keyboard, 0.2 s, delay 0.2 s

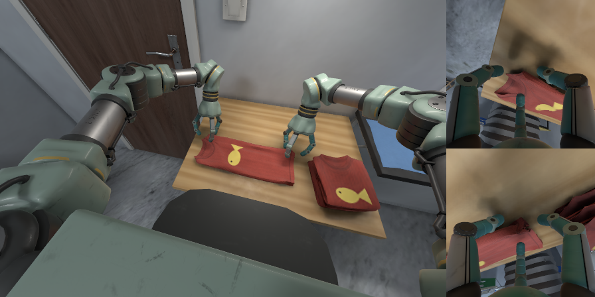R 275 521 372, -9 93 -35, 30 -31 -90, 65, tips 0 -40 147, 35 20 146, -35 20 146. L -63 522 460, -9 93 -36, 67 32 66, 65, tips 0 40 146, 36 -20 146, -35 -20 146. Base. Camera 1350, 0 81 59, 100 0 0

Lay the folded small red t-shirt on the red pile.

R> r2 w2 i1 x2 L> d1 r1 w2 i1 x3 thumb 0 -1 0
